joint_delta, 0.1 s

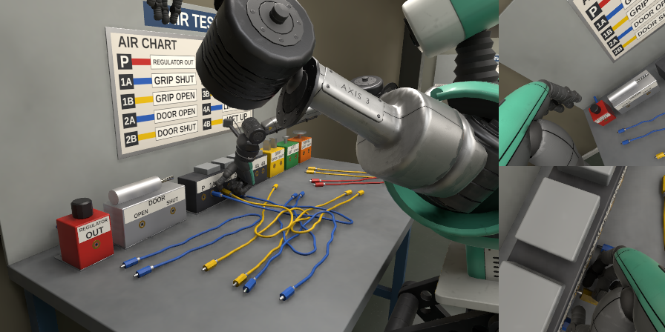R joints 110 23 -113 75 -98 63 -21, 677 -79 39, 43 53 -73, 6 -82 -57, 14, tips 17 27 107, 17 69 109, 6 43 77, -10 40 66, -21 39 59. L joints 133 45 -61 85 84 -115 37, 471 239 487, 0 0 -100, -100 0 0, 96, tips 15 12 123, 21 -106 124, 4 -106 125, -13 -107 122, -28 -104 102. Torso joints 195. Base. Camera 39 727 404, 54 -80 -27, -83 -56 0

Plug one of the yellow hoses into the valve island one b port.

R511514490542492499527501t500499500i500498500m500501500r500501500l501500500 L499501500501500501500500
